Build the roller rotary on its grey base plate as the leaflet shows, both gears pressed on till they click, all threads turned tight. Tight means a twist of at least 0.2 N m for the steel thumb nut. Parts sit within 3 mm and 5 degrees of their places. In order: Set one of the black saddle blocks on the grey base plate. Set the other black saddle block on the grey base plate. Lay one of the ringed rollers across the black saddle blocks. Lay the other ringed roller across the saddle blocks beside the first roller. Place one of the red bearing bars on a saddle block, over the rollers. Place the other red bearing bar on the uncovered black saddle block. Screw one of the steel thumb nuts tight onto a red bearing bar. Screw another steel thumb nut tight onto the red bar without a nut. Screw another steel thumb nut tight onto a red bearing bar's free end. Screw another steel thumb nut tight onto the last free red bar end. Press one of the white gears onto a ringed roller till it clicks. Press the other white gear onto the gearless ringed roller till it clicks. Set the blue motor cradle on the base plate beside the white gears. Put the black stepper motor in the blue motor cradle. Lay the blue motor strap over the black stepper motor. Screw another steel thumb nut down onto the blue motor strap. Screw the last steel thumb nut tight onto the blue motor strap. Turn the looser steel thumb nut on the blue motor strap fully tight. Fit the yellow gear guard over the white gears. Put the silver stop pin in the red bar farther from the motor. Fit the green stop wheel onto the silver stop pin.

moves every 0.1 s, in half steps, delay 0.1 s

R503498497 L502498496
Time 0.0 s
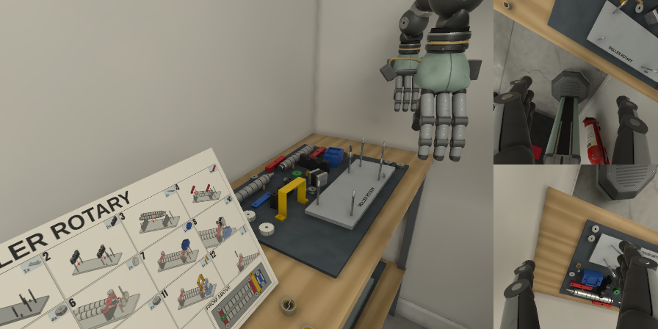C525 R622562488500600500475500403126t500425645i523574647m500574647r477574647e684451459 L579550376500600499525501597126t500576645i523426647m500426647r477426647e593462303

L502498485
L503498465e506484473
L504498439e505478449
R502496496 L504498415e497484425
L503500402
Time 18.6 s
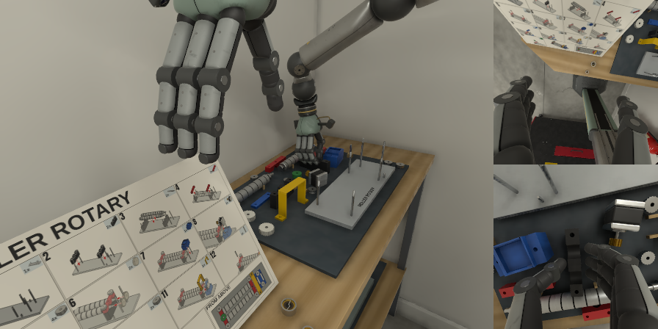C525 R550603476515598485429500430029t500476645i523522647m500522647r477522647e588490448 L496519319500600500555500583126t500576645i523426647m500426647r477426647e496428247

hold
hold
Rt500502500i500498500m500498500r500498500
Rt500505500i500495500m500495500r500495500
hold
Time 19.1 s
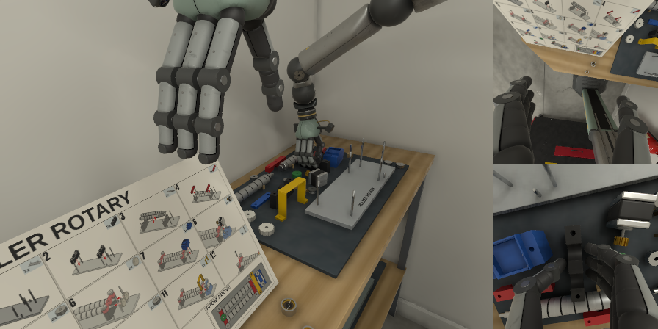C525 R550606477514598485429500430027t500477645i523522647m500522647r477522647e587492447 L496519318500600500555500583126t500576645i523426647m500426647r477426647e496428247

Rt500505500i500495500m500495500r500495500
Rt500505500i500495500m500495500r500495500
Rt500507498i500497499m500497499r500497499
Rt500516493i500492497m500492497r500492497
Rt500525487i500488495m500488495r500488495
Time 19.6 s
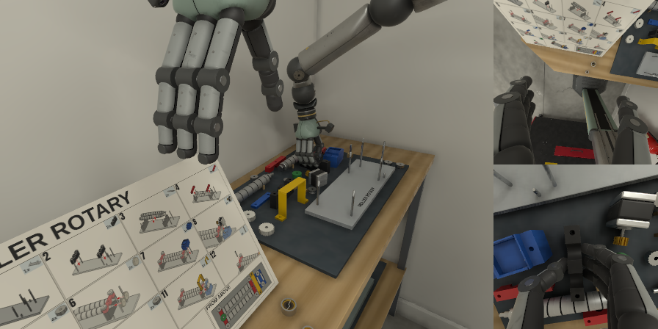C525 R550606477514598485429500430017t500482645i523516647m500516647r477516647e587492447 L496519319500600500555500583126t500576645i523426647m500426647r477426647e496428247

R504496497
R504484497t500524488i500486495m500486495r500486495
R504468497
R507446495
R515430490500498500500t500524488e532442534
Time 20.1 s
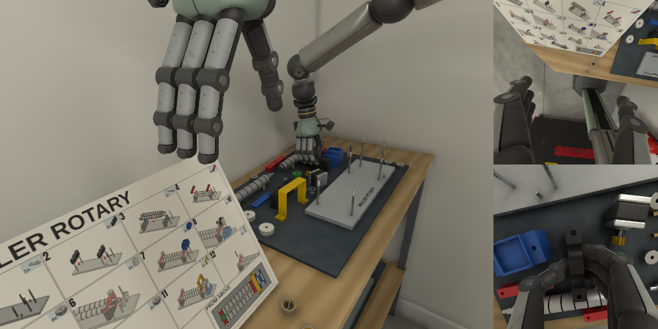C525 R550602477514598485429500430014t500484644i523516646m500516646r477516646e591487451 L496519319500600500555500583126t500576645i523426647m500426647r477426647e496428247

R525412484500496500500e547428540
R537404475500494500500
R556416460500492500500
R573436447498492499500
R588462437498492499500
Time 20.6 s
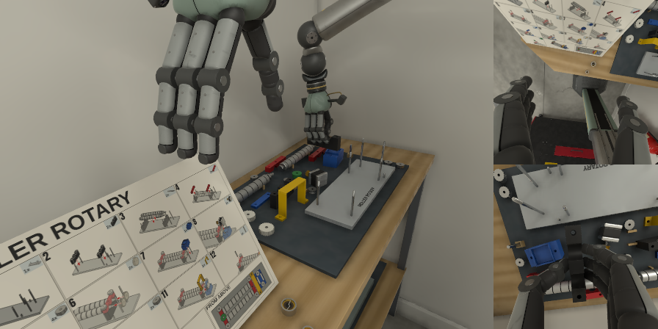C525 R560580470515598487432500426014t500484644i523516646m500516646r477516646e613469462 L496519319500600500555500583126t500576645i523426647m500426647r477426647e496428247

R589486435498492499500
R585502438498492499500e570494509
R574512445498494499500
R552518460
R530520475498498499500
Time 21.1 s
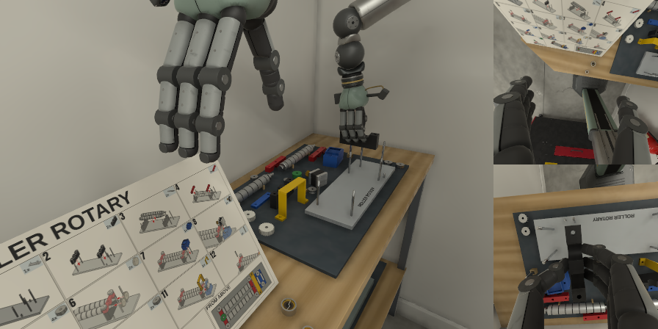C525 R581579454516598487437500422014t500484644i523516646m500516646r477516646e632469464 L496519319500600500555500583126t500576645i523426647m500426647r477426647e495428247

R513512489
hold
hold
hold
hold
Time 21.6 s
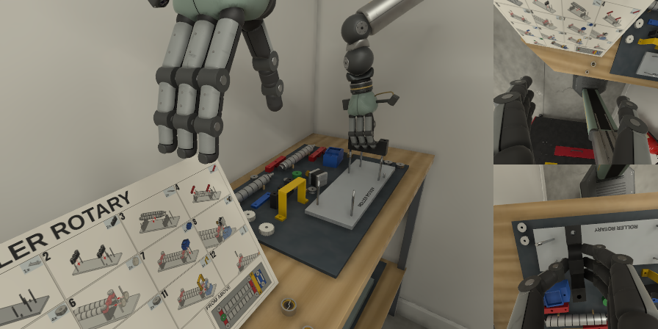C525 R584581452516598487437500422014t500484644i523516646m500516646r477516646e632469464 L496519319500600500555500583126t500576645i523426647m500426647r477426647e496428247

hold
R499498497
hold
hold
hold
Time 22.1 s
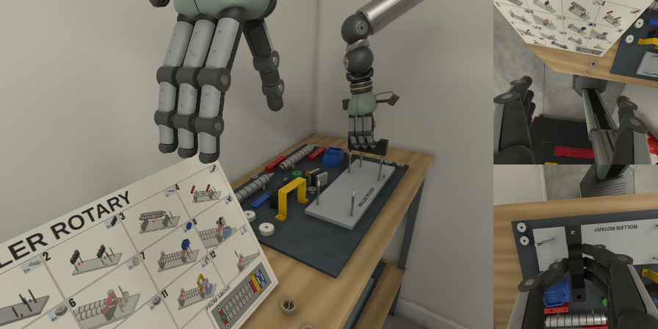C525 R583581452516598487437500422014t500484644i523516646m500516646r477516646e632470464 L496519319500600500555500583126t500576645i523426647m500426647r477426647e496428247

R501498498
R501502498499500502500
R500508500495500504500
R502510501495502504500
R503506499
R502504497499500502500t500523489i500485494m500485494r500485494
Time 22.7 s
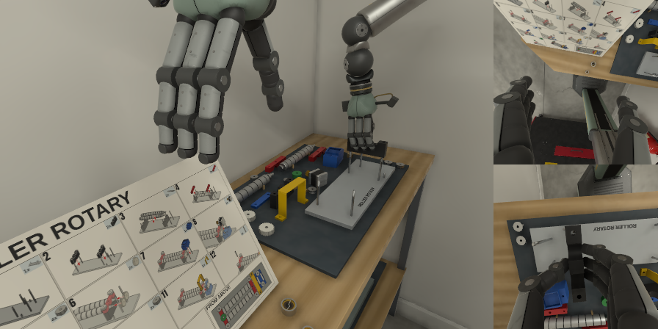C525 R583583453514598484437496422014t500484644i523516646m500516646r477516646e633470464 L496519319500600500555500583126t500576645i523426647m500426647r477426647e496428247

R502504497
R501506498
R501506498
R501508498
R501506498
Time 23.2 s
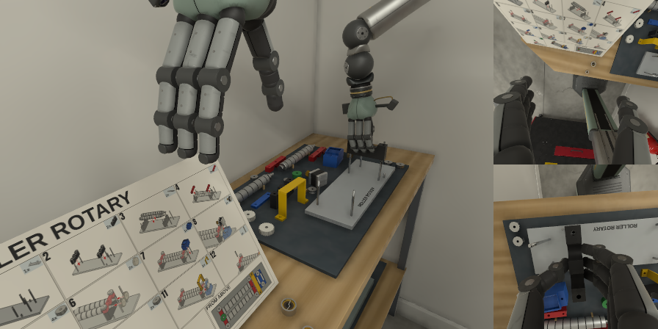C525 R583585452513598484437496422014t500484644i523516646m500516646r477516646e633471464 L496519318500600500555500583126t500576645i523426647m500426647r477426647e496428247

R503504499
R503502499
hold
hold
R501500498
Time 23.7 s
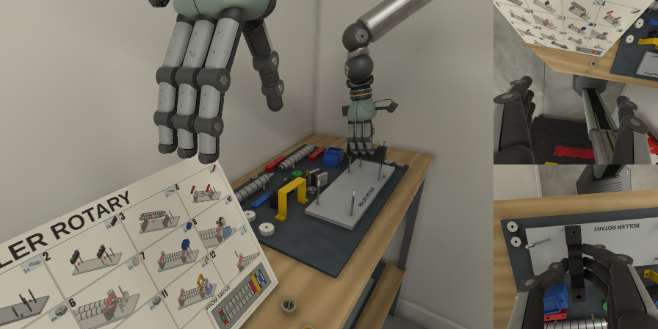C525 R583587452513598484437496422014t500484644i523516646m500516646r477516646e632472464 L496519319500600500555500583126t500576645i523426647m500426647r477426647e496428247

R501510498
R501520498
R503532499
R503544499
R503558499t500525487i500487495m500487495r500487495
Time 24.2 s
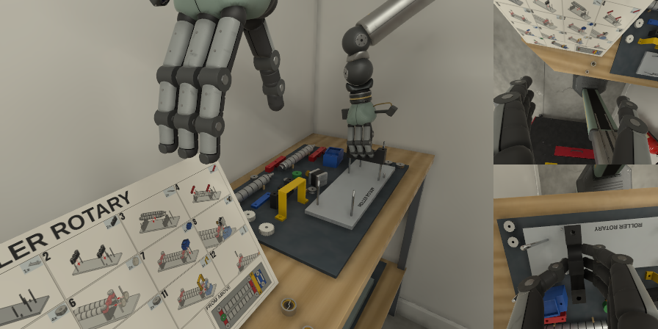C525 R583590452513598484437496422014t500484644i523515646m500515646r477515646e631473463 L496519318500600500555500583126t500576645i523426647m500426647r477426647e495427247

R503562499
R503556499
R504542497t500522489i500486495m500489496r500492497e479518497
R500518496t500488507i500507504m500505504r500509505
R503510495t500483507i500512505m500506503r500513505
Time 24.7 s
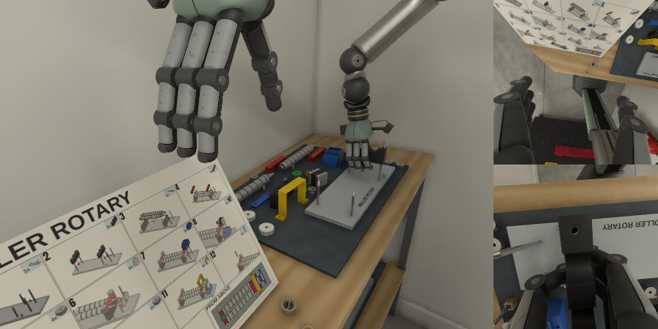C525 R583602453514598484437496422000t500499638i523503641m500511644r477503641e626479463 L496519319500600500555500583126t500576645i523426647m500426647r477426647e496428247

Rt500481506i500515504m500508502r500515504
R502500497t500485503i500512502m500509501r500511502
Rr500507501
Rm500504500
Rr500502500
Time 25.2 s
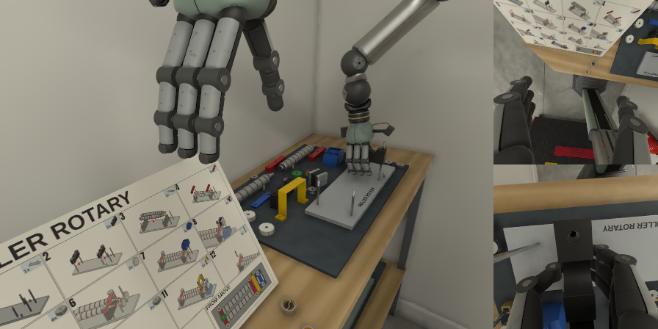C525 R583603452513598484437496422025t500478645i523521647m500521647r477520647e626480462 L496519319500600500555500583126t500576645i523426647m500426647r477426647e496428247

R501496498
R502486497
R501474498
R503460499
R503452499
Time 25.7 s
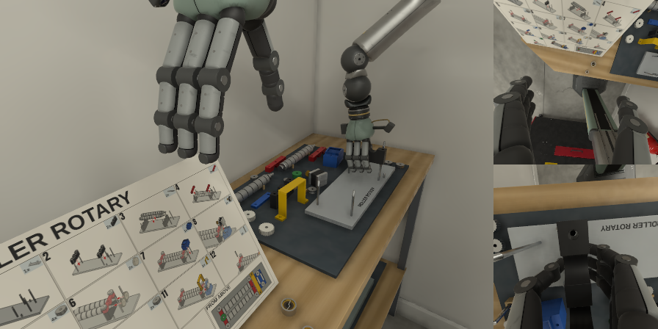C525 R583600452513598484437496422027t500477645i523522647m500522647r477522647e627479463 L496519319500600500555500583126t500576645i523426647m500426647r477426647e496428247

R501456498
R501468498
R501482498
hold
hold
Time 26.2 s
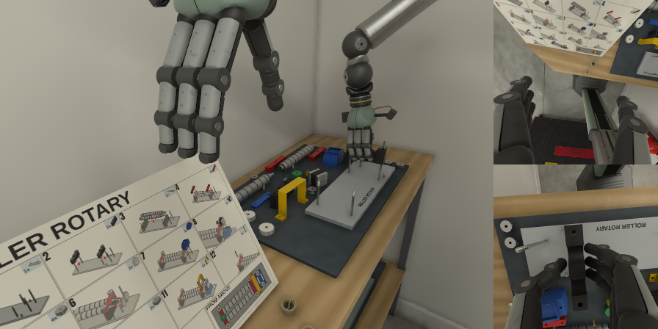C525 R583591452513598484437496422027t500477645i523522647m500522647r477522647e631474463 L496519319500600500555500583126t500576645i523426647m500426647r477426647e496428247

hold
Rt500497501i500504501m500503501r500504501
Rt500485504i500519503m500515503r500519503
Rt500469505i500546501m500534504r500546501
Rt500456501i500568487m500544500r500568487
Rt500460497m500538496r500555484
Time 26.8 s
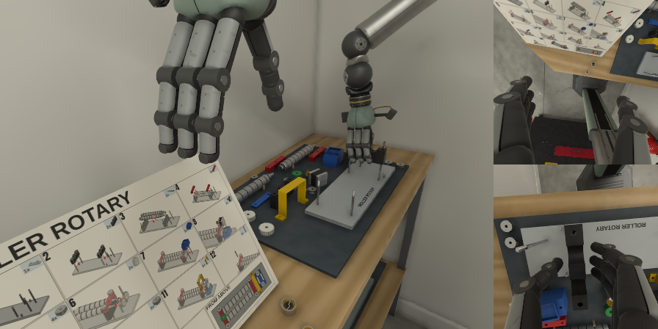C525 R583591452513598484437496422066t500459650i523551651m500543651r477551651e631474463 L496519319500600500555500583126t500576645i523426647m500426647r477426647e496428247

Rt500472494
Ri500513491r500514491
Ri500511492r500508495
Rt500496499r500506496
R503488499t500504500i500506495m500496500r500506496
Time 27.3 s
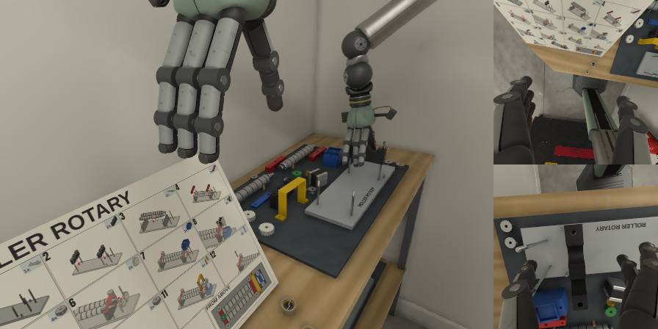C525 R583591452513598484437496422126t500426645i523599632m500573647r477598633e631474463 L496519319500600500555500583126t500576645i523426647m500426647r477426647e496428247

R503468499t500505500m500495500
R499440497m500495500
R496414495500498500500t500503501i500501499m500494502e514462503
R478422490497482501500t500512503i500500499m500480504r500496503e489462503
R449460481494456506500t500500501i500503497m500498500r500500499
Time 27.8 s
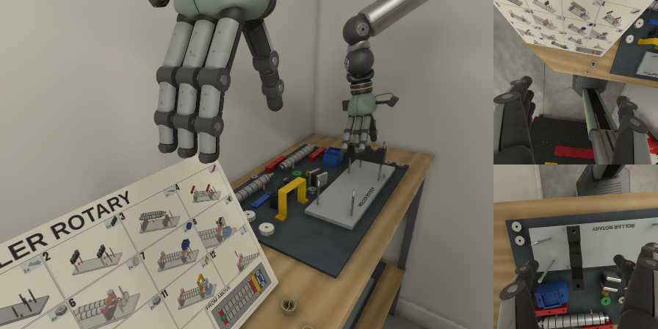C525 R582577452513598484439495421118t500431646i523599632m500566648r477602630e634467464 L496519319500600500555500583126t500576645i523426647m500426647r477426647e496428247

R432490474492438510500t500507502i500502498m500488502r500498502
R430498474491432509500t500495498i500504496m500511497r500503498
R437500477491430509500
R444500478491432511500
R448498478491432511500e436490487
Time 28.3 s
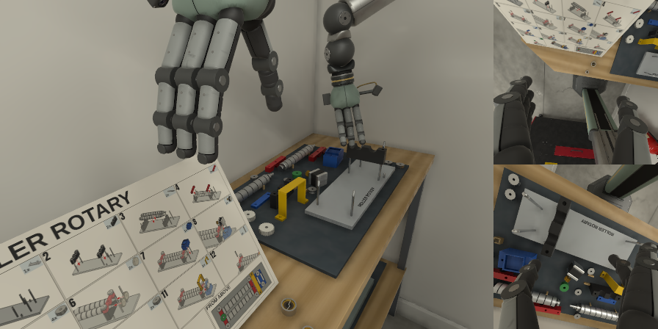C525 R565575447514598484493485401115t500432646i523597634m500565647r477602629e616466462 L495519319500600500555500583126t500576645i523426647m500426647r477426647e496428247

R450498479491432511500
R451498482491432511500i500504496
R453502481491430509500
R451498482491430509500
R452498483490432510500
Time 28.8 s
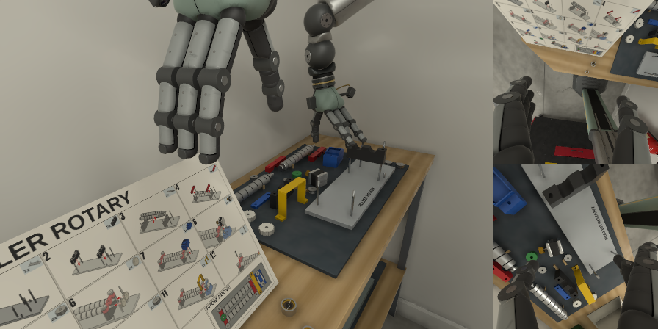C525 R553575442515598485549480415119t500431645i523597634m500567647r477603629e603464459 L496519318500600500555500583126t500576645i523426647m500426647r477426647e496428247

R452498483491430511500i500504497e445486476
R455500482492430510500e446496477
R455500482491432509500e451510477
R455504482489434508500i500504496
R454506484490432510500
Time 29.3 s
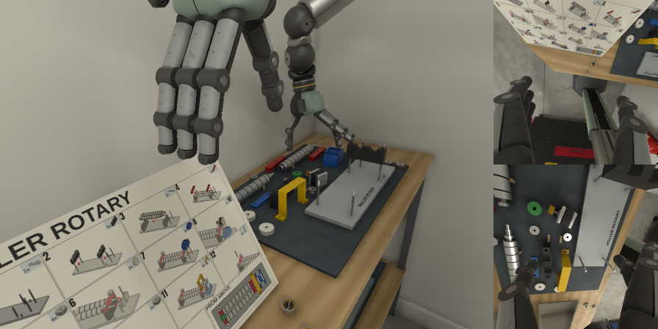C525 R539575438516598486591480465120t500430645i523599632m500568647r477603629e590463453 L496519318500600500555500583126t500576645i523426647m500426647r477426647e496428247

R455512482490430510500i500504497e450508467
R455518482491432509500e449522465
R457526483491430509500e446526461
R460534485491430509500i500501499e454536459
R468544487491432509500e460546461
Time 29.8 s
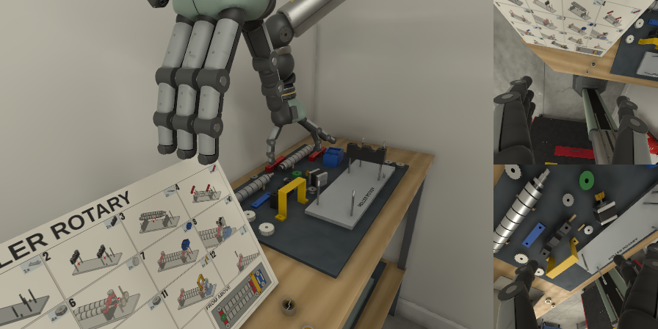C525 R526580433516598487595488529120t500430645i523602629m500568647r477603629e577466444 L496519318500600500555500583126t500576645i523426647m500426647r477426647e496428247

R475552488491434509500e464552462
R478558490491436509500e471552458
R483552493492448507500e474548460
R490540494494464506500e480540470
R493522496497480505500e487526482
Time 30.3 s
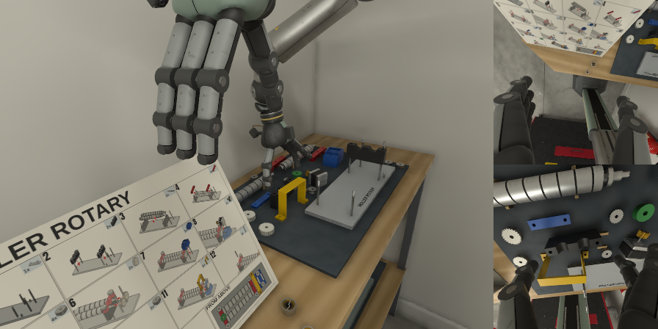C525 R519594431517598488564498577120t500430645i523602629m500568647r477603629e568479434 L496519318500600500555500583126t500576645i523426647m500426647r477426647e496428247

R501508498499492502500e491516488
hold
hold
hold
hold
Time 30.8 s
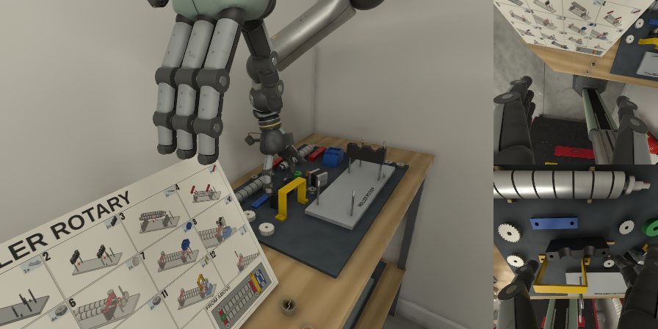C525 R518597430517598488556500583120t500430645i523602629m500568647r477603629e566482432 L496519318500600500555500583126t500576645i523426647m500426647r477426647e496428247

hold
R503498502
R506500501
hold
R504498500
hold
Rt500502500m500498500
R504492500500502500500t500505500m500495500
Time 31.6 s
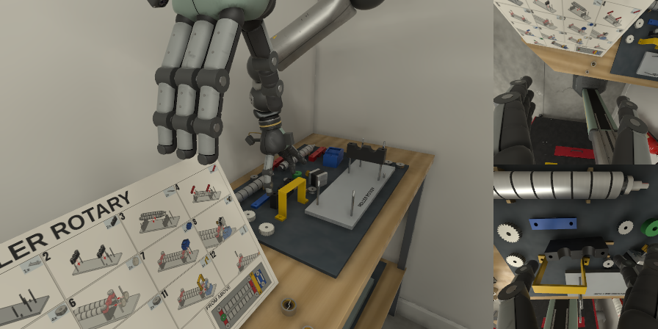C525 R518597431517598488556500583120t500430645i523602629m500568647r477603629e567482432 L496519318500600500555500583126t500576645i523426647m500426647r477426647e496428247

R509486500502504501500
R512480502502508501500t500504500m500495500
R518474505503512499500t500503500m500495500
R521466507503516499500m500495500
R526462510504522500500t500502500m500495500
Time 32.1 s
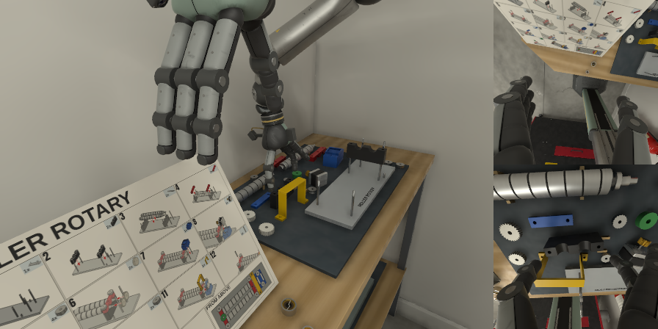C525 R520593431516598489561499579107t500436645i523602629m500561647r477603629e570479436 L496519318500600500555500583126t500576645i523426647m500426647r477426647e496428247

R534460510506528501500t500503500m500495500
R541458513507532499500t500503500m500495500
R547462515507534499500t500504500m500495500
R547466515507534499500t500504500m500495500
R550476514507534499500m500495500
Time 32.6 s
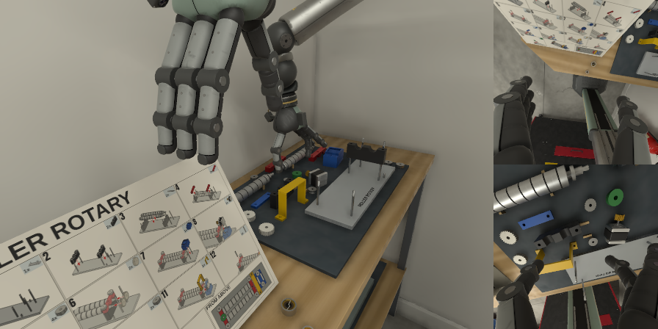C525 R528583434513599491580495560096t500440645i523602629m500553647r477603629e581472447 L496519318500600500555500583126t500576645i523426647m500426647r477426647e496428247

R550480514506536501500t500504500m500495500
R550486517504536500500t500504500m500495500
R550490517504536500500t500504500m500495500
R550494517506536501500t500504500m500495500
R551498515506536501500t500504500m500495500
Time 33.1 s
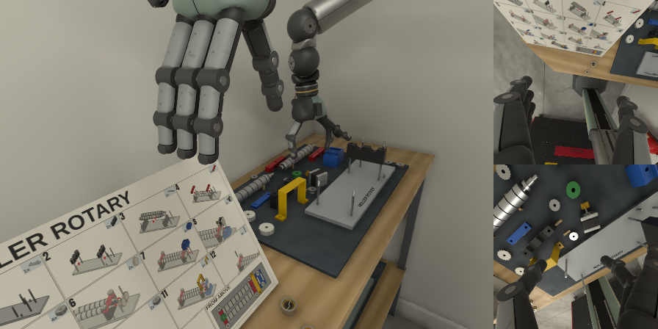C525 R541578438510599493595493531084t500445645i523602629m500546647r477603629e596470456 L496519318500600500555500583126t500576645i523426647m500426647r477426647e496428247

R550498514506536501500t500505500m500495500
R549498516506536501500t500505500m500495500
R549498516504536500500t500505500m500495500
R551500515503536502500t500505500m500495500
R551500515505536503500m500495500
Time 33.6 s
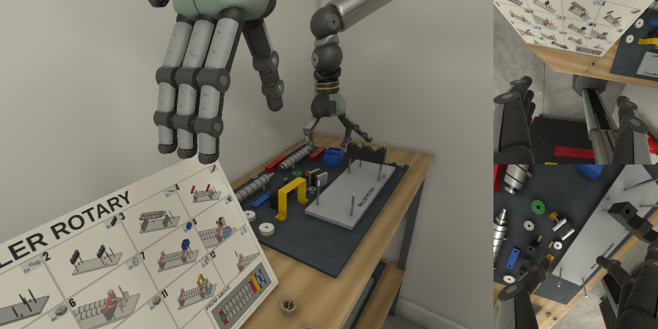C525 R555578443506600495600493493070t500451645i523602629m500539647r477603629e615471462 L496519318500600500555500583126t500576645i523426647m500426647r477426647e496428247

R553498516505536503500t500504500m500495500
R553498516503536502500t500504500m500495500
R555498517503536502500m500495500
R557498518503534502500t500504500m500495500e558496503
R558498519503534502500t500504500m500495500e559492501
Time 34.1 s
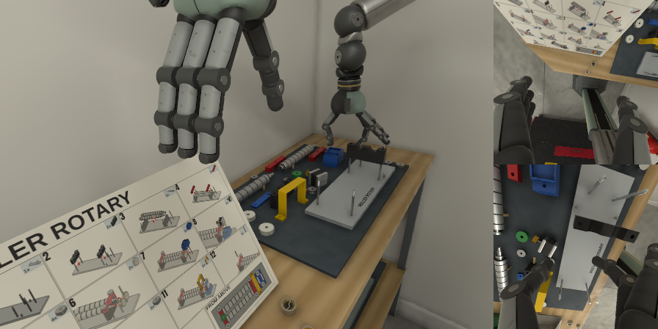C525 R569578448503600498591497460059t500456645i523602629m500532647r477603629e632471464 L496519319500600500555500583126t500576645i523426647m500426647r477426647e495428247

R557498518503530502500t500504500m500495500
R550500514502524501500t500505500m500495500
R540498511501518503500t500505500m500495500 L501498498
R532500509502514501500t500505500m500495500
R519504504t500505500m500495500
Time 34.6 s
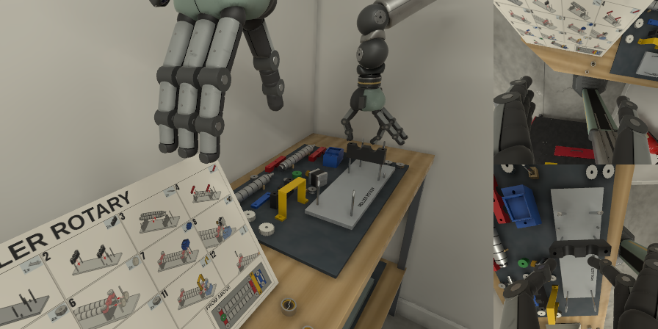C525 R581578452501600499580499440047t500461645i523602629m500526647r477603629e644471463 L496519319500600500555500583126t500576645i523426647m500426647r477426647e496428247

R509508500500502500500t500505500m500495500
R503506499t500505500m500495500
Rt500506500m500495500
Rt500506500m500495500
Rt500506500m500495500
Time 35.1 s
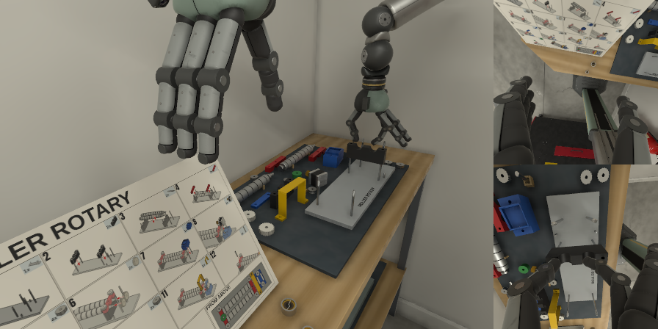C525 R584579453500600499578499438034t500467645i523602629m500519647r477603629e646471462 L496519319500600500555500583126t500576645i523426647m500426647r477426647e496428247

Rt500506500m500495500
Rt500506500m500495500
R499500497t500506500m500496500
Rt500506500m500497500
R500498496t500506500
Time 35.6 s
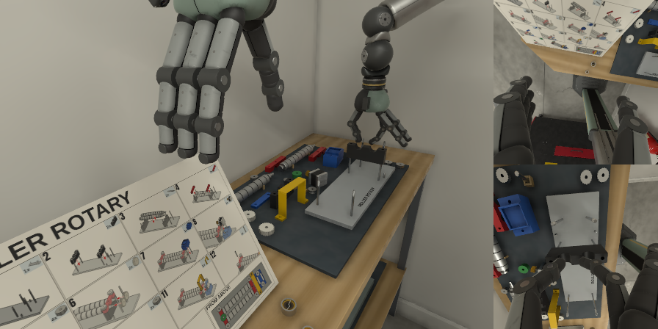C525 R584580453500600499578499438018t500476645i523602629m500511647r477603629e646471462 L496519319500600500555500583126t500576645i523426647m500426647r477426647e496428247

Rt500506500
Rt500506500
Rt500506500
Rt500506500
R501502498t500504498m500495498
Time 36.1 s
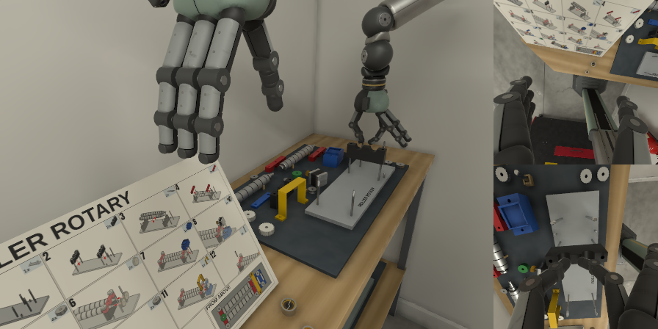C525 R584579452500600499578499438008t500484645i523602629m500510647r477603629e646471463 L496519319500600500555500583126t500576645i523426647m500426647r477426647e496428247

R501506498t500509496i500496504m500487494r500497502
R501508498t500502500i500500499m500501500r500500499
R501510498i500501499r500501499
R501510498
R503510499
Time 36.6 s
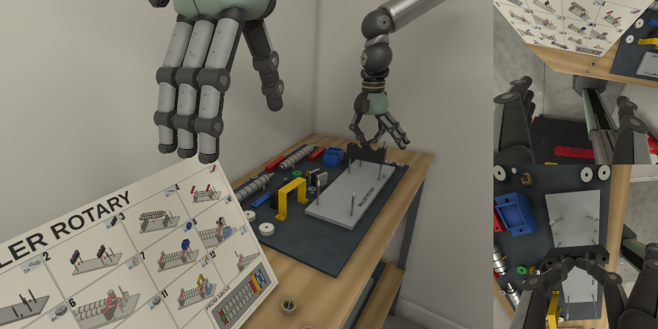C525 R583581452500600499578499438000t500489644i523601630m500506645r477601630e645472463 L496519319500600500555500583126t500576645i523426647m500426647r477426647e496428247

R503514499m500505503
R503518499
R500498500m500506504
Rm500507505
Rm500503502
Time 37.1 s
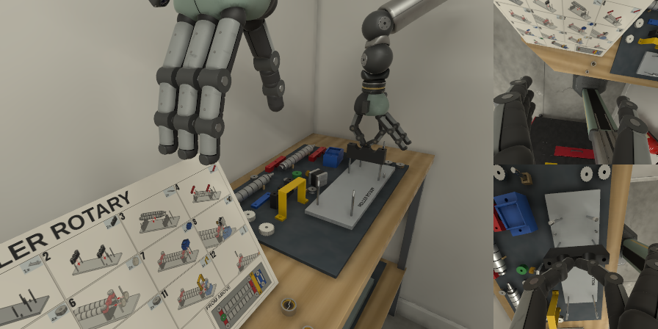C525 R583581452500600500578499438003t500488645i523603629m500509646r477603629e645472463 L496519318500600500555500583126t500576645i523426647m500426647r477426647e495428247

Rm500499500
Rm500498499
hold
R503494495
R504490493
